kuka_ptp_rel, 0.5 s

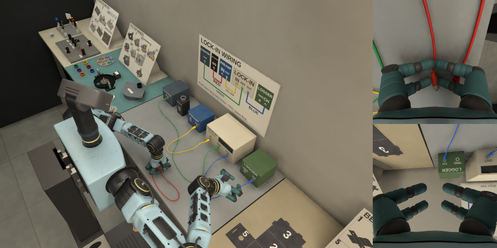R joints 41 94 -61 141 18 -56 -6, 475 -331 194, 81 -12 -57, 14 99 0, 24, tips 19 -20 109, 19 20 109, -19 19 109, -19 -20 109. L joints 34 27 -71 114 41 -97 67, 320 44 -8, 0 -1 -100, -99 14 0, 0, tips 19 6 109, 19 -8 109, -19 -13 108, -19 12 108. Torso joints 771. Base. Camera -59 -693 1194, 42 55 -72, 80 -60 0

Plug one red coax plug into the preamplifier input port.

R: PTP_REL {A1 -0.03, A2 0.03, A3 -0.03, A4 -0.01, A5 -0.06, A6 0.06, A7 0.05}
R: GRIP(24.2)
L: PTP_REL {A1 1.30, A2 -0.23, A3 1.95, A4 2.83, A5 2.20, A6 -3.78, A7 1.00}
